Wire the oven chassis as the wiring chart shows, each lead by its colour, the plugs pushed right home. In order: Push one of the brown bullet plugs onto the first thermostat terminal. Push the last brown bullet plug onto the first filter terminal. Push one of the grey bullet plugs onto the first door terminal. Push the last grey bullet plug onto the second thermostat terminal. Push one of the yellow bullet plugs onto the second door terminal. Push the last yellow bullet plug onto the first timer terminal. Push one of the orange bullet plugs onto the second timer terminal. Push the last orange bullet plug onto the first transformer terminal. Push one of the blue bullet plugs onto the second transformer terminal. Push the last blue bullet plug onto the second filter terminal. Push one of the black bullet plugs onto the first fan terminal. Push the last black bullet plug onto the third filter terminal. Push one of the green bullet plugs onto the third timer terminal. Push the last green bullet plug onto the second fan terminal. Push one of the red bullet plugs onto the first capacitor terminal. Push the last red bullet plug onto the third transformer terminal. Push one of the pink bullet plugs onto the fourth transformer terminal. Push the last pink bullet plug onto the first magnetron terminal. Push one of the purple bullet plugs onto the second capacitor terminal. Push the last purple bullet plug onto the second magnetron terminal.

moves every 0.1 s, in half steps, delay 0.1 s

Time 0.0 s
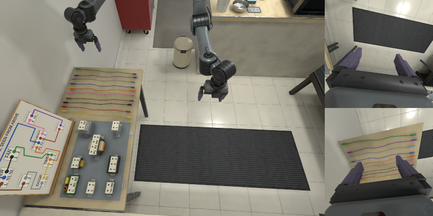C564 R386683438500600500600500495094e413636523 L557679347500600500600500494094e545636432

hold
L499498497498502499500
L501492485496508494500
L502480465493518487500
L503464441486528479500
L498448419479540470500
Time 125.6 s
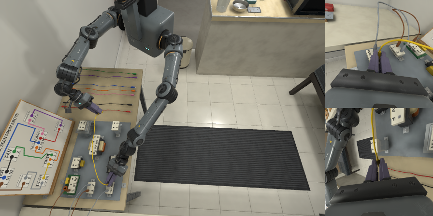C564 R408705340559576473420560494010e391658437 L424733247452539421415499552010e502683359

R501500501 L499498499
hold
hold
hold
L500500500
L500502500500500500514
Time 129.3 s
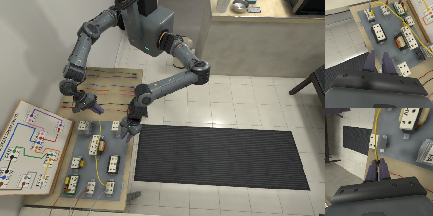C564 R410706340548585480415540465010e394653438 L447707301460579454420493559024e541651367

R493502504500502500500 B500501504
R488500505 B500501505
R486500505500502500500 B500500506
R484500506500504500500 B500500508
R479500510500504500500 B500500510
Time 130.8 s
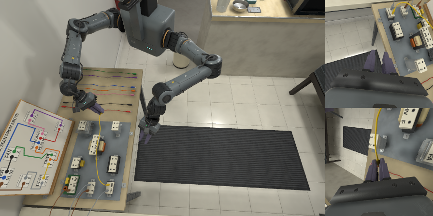C564 R410707341548585479415539465010e379647436 L474707299467579449412493547024e558651378

R456498520500508500500 B500500521
R452500521500508500500 B500501522
R452500521500508500500 B500501523
R454500520500510500500 B500501523
R450500522500510500500 B500501523
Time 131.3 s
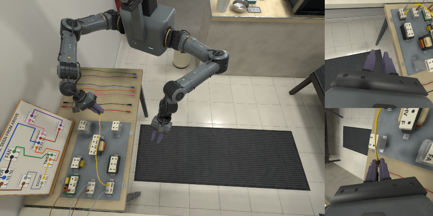C564 R410706341548585479415539465010e373646435 L489707300471579447409493540024e565651384

R449500523502510499500 B500501524
R449500522502510499500 B500500524
R450500521500510500500 B500500524
R449500522500508500500 B500501524
R451500522500508500500 B500501524
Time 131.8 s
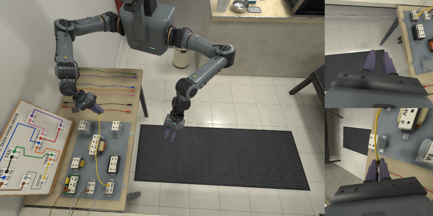C564 R409706341548585479415540466010e366645434 L507707302476579444405493532024e574651393

R450500521500510500500 B500501524
R451500522500510500500 B499501524
R450500521500510500500 B499501524
R453500522500510500500 B500501523
R452500521500508500500 B500501522
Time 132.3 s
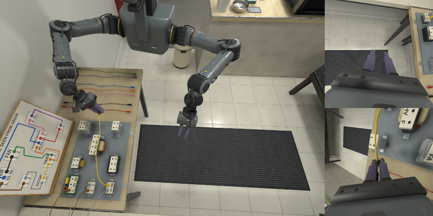C564 R410706341548585479415540466010e360645432 L524707306481579442403493523024e583651403

R454498519500508500500 B500500522
R454500520500508500500 B500500522
R456502519500508500500 B500501521
R459500517500508500500 B500501519
R463500516500508500500 B500501519
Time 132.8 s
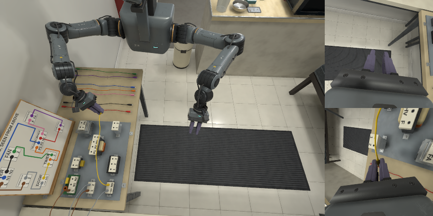C564 R410706341548585479415540465010e356646430 L540707311486579441401493515024e591651412

R461500516500508502500 B500500518
R463500516500506502500 B500500517
R466500515500506500500 B500500516
R470500512502506500500 B500501515
R474500511500506500500 B500501513
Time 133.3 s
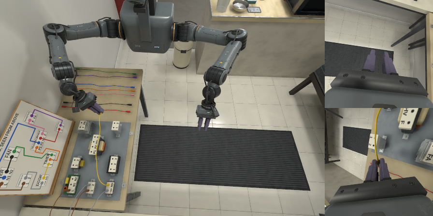C564 R410706341548585479415539465010e353647429 L551707316490579440401493508024e596651420

R475500510500504500500 B500500512
R477500510500504500500 B500500511
R477498510500504500500 B500500510
R483500508 B500501508
R487500506500502500500 B500501507
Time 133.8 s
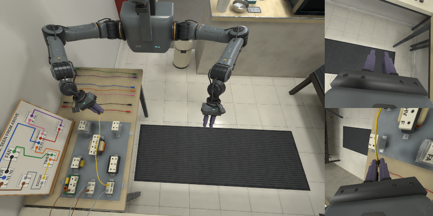C564 R410706341548585479415539465010e351648428 L559707319492579440400493504024e599651426

R490500503 B500500505
R492500503500502500500 B500500504
R492500503
B500500501
hold
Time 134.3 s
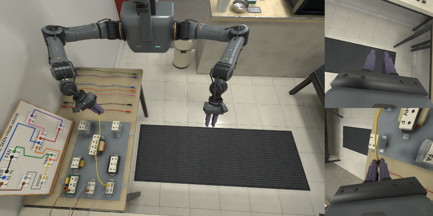C564 R410706341548585479415539465010e351649427 L562707320493579440400493502024e600651428

hold
hold
R504490483494506497500 L502502500506498495500
R508480465487512495500 L502502502509496491500
R510476447481518496500 L502502500511494487500
R510480432478522499500 L504502502512494484500
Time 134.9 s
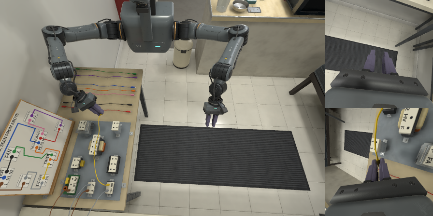C564 R411704337548583473414539467010e351649427 L562707321497582442400497501024e598650426

R511488422476522501500 L504502502513494486500
R513496420474522505500 L504502502511494487500
R517504420473522509500 L502502502507496489500
R515512420473520511500 L502500504505496491500
R517520422473518513500e536504466 L504500504505496491500
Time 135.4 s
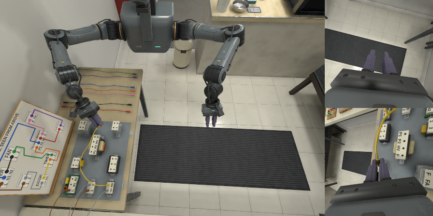C564 R415702314536575444407529478010e357652419 L563708321511586451401510495024e589644420

R519526423474518515500 L502500502505496491500
R522530427472516517500 L502500500505496491500
R522536429472514517500 L502500502505496491500
R524544431474512517500 L502500502503496494500
R525552435478512519500 L502500502503498494500
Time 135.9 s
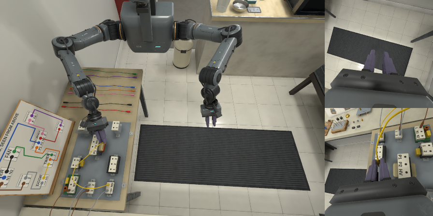C564 R419709295518563425402512486010e367655410 L564708322519587455402518493024e585643417

R520550449483508514500 L502500502503498494500
R512540466489504507500 L500500500504498496500
R502522484
hold
hold
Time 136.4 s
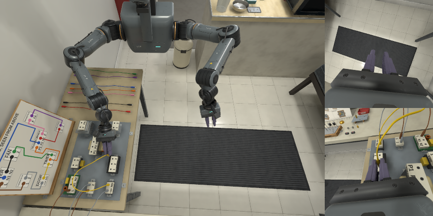C564 R423720283507554416400501492010e378662402 L564708322524588458403522491024e582642415

L502500500
hold
hold
hold
hold
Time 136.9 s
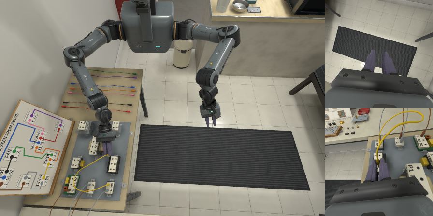C564 R423720283507554416400500492010e378662402 L564708322524588458403522491024e582642415

hold
hold
hold
R501508476496500500500
R504516451492500501500
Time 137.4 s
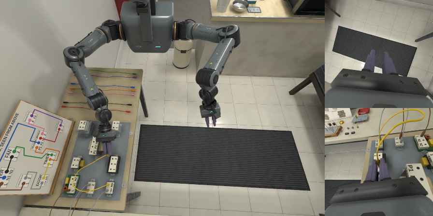C564 R423720283507554416400500492010e378662402 L564708322524588458403522491024e582642415

R506518443492500499500
R506518445492500499500
R503522455494500501500
R502522466
R501518478498500500500
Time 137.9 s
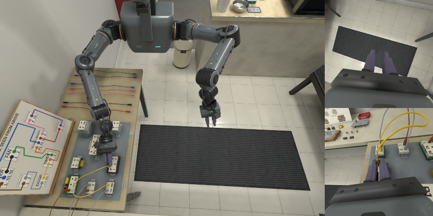C564 R425726268507549413400500492010e391673396 L564708322524588458403522491024e582642415

R501516490
R500512498
R500514500
R500518502
R499526506
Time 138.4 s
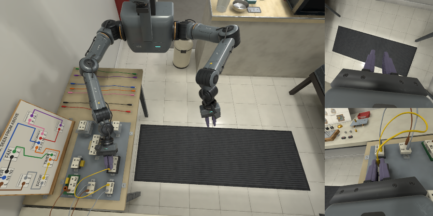C564 R425729267507548413400500492010e393675395 L564708322524588458403522491024e582642415

R499526506
hold
hold
R499530508
R499536512e504506498
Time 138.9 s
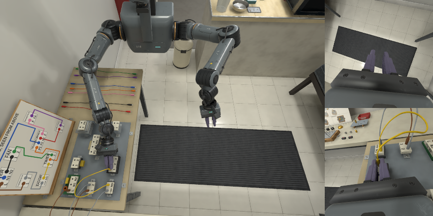C564 R425731267507546412400500492010e392677396 L564708321524588458403522491024e582642415

R499536512
R499536512
hold
R499534512
R499522508
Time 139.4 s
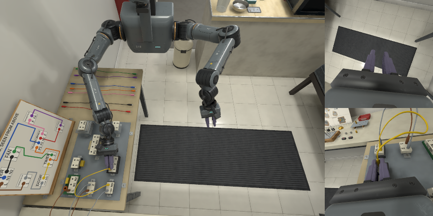C564 R425731267507545411400500492010e391676396 L564708321524588458403522491024e582642415

R500510502
R500504500
R500500498
R500498498
hold
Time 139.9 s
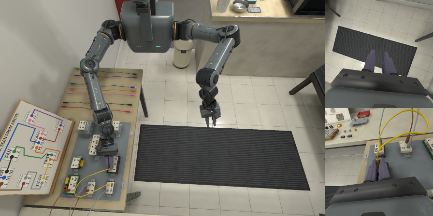C564 R425731267507548413400500492010e393676395 L564708322524588458403522491024e582642415

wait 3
R500496498
hold
hold
R500498498
R500500498500500500513
hold
hold
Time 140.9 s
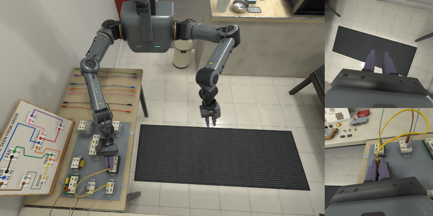C564 R425731267507549413400500492011e394676395 L564708322524588458403522491024e582642415

hold
R500502502
R499494510
R498482518
R496470533
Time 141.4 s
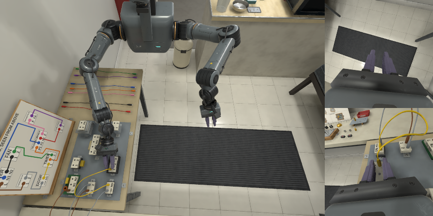C564 R425730268507549413400500492023e393675395 L564708322524588458403522491024e582642415

R495460545
R495454559
R494452569
R494450573e440450537
R494452571e446456538 L496502502500500502500
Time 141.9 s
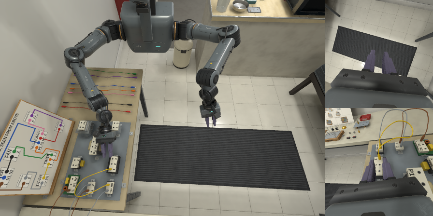C564 R423718283507548413400500492023e377664402 L564708322524588458403522491024e582642415

R497458559502500502500e463464530 L480514514502504514500
R499464544505500506500 L461528529505506526500
R502476538509502509500 L450530536508508531500
R500488538512502513500 L444526537508510533500
R500496538514502518500 L438522539510512533500
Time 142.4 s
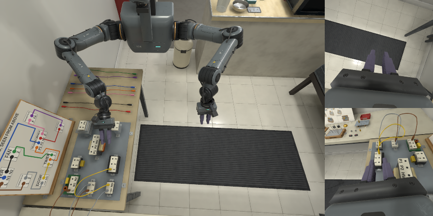C564 R423708298503553416401494492023e369652410 L553714329501592462400500498024e590647419

R497502541517502522500 L432518542512514533500e524518513
R493506543517502526500 L431516544514516531500e519516512
R487510546517500528500 L429514546513516529500e517518508
R483510546520498530500 L427512549515516526500
R479510545520498530500 L425512551517518526500
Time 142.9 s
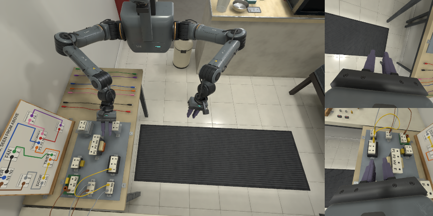C564 R420709309490564424404473490023e373646410 L536718340473593473404474509024e594651421

R479510545521496528500 L426510553519520524500
R477510547523492528500 L428508555519522522500
R479510547523490526500 L428508555520522520500
R479512547523488522500 L428510557522524518500
R481512546524486519500 L430508556522524516500
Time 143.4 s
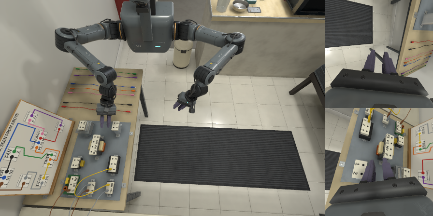C564 R415712322477574437415453476023e376641411 L516721356452588498414453520024e594656419

R483512546526484517500e497484512 L432508558522524516500e479506478
R487514544526482513500 L436508558522524514500
R489514544523480509500 L438508557524524513500
R491514545523478507500 L438508557523524511500
R495512543523478505500 L444506555523522509500
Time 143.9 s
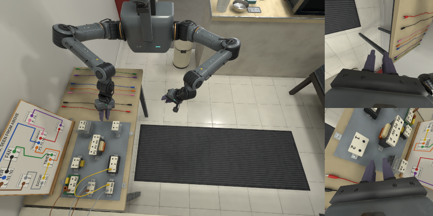C564 R411716336477585452429452448023e373638415 L496723373444577531428436527024e586659410

R498510534518480502500 L457504545519518508500
R501508524514484500500 L469504532515514506500
R501504512 L484502518
hold
hold
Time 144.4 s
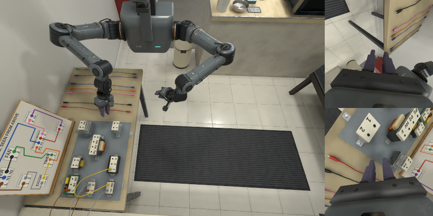C564 R410717342481589459436457436023e370638417 L489724381445570545433430527024e581661406

hold
hold
hold
R500502500
R500502502
hold
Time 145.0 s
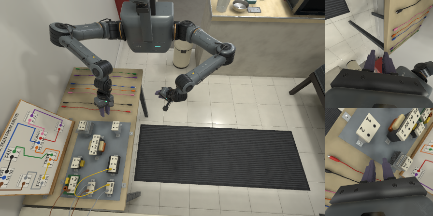C564 R410718342481589459436457436023e370638417 L489724381445570545433430527024e581661406

hold
hold
B500500496
B498499486
B496498471
B494498455
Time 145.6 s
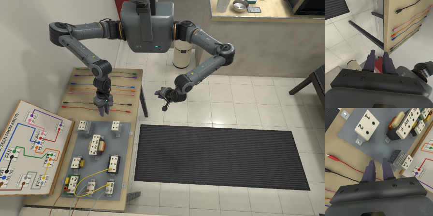C564 R406718344480589459434457438023e366638422 L486724381446570546434430529024e577661403

B493498444
B492497436
B492497432
B492497431
B492497435
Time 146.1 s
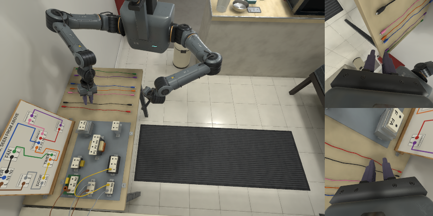C564 R374718368471589465422457455023e353638455 L460724385458570558443430543024e552661384

B492497442
B494498453
B496499466
R501500497 B498499481
hold
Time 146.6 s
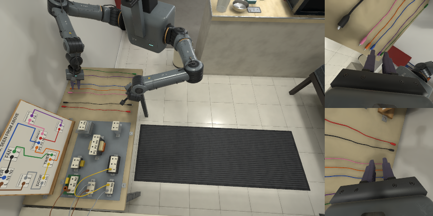C564 R353718391466589471415457469023e348638476 L441724393469570564451430552024e535661376

hold
hold
hold
hold
R493504507504492502500 L495506508500508496500
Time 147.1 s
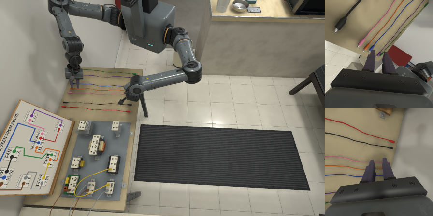C564 R352718392465589471415457470023e348638477 L440724393469570564452430553024e534661376

R488510515507484503500 L492510514499516491500
R481514522512478504500 L487512520495522489500
R477516524516474506500 L487514525494526487500
R479516523517472508500 L491512523491528486500
R482516521515472509500 L492512521489528486500
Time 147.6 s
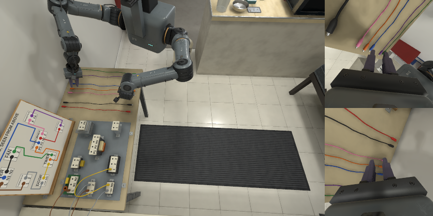C564 R349721396467590473422458453023e346639480 L438726397486574566455436562024e521656376

R481516519517474508500 L494510520486526485500
R480516517518474510500 L495508518484526486500
R482514516518474510500 L498506515483526487500
R484512515518474510500 L500506512483524487500
R482512513519474512500 L502506511481522486500
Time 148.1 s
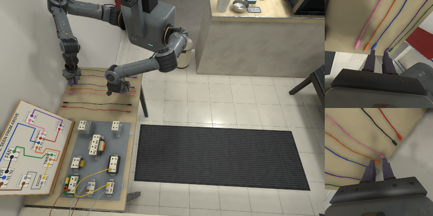C564 R343725402465591480442462428023e345640481 L436729402512582556466451580024e500646383

R483512511521476510500 L503506508481522486500
R483510511521476510500 L505504504481524486500
R483510511521476510500e514490484 L507504503481524486500e443462555
R482508509521478510500 L507504500480522487500
R481508507521478510500 L508502497479522485500e448470559
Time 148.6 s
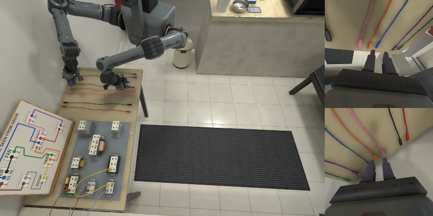C564 R339728405460591489465473410023e347638478 L437730404533587536480469593024e484637396

R483508506521478510500 L510502494479522485500e449476561
R483508506522478512500 L510504494479522485500
R484510505524478511500 L512506493479522485500
R485514502521480510500 L511508491479520485500
R488520503518484510500 L508514490484516489500
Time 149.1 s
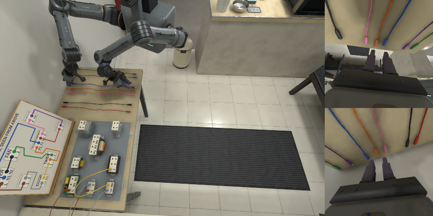C564 R333731407451587499489492401023e353638470 L441732402552585506500493600024e468631414

R492524503511488507500 L504518495489510493500
R497514499505494504500 L503512498
L502506499497502499500
hold
hold
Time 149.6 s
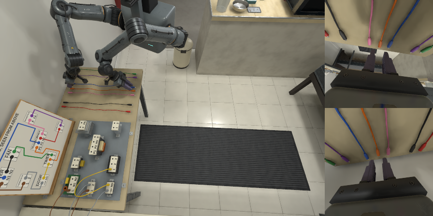C564 R332734407447585502496500400023e354640467 L442735401556583496506500600024e465633416

R493520500500504500500 L504516502500496500500
R487538501500506500500 L507534503500494500500
R488542500500504500500 L507540500
R493536500 L507536500
R497530499 L504530500
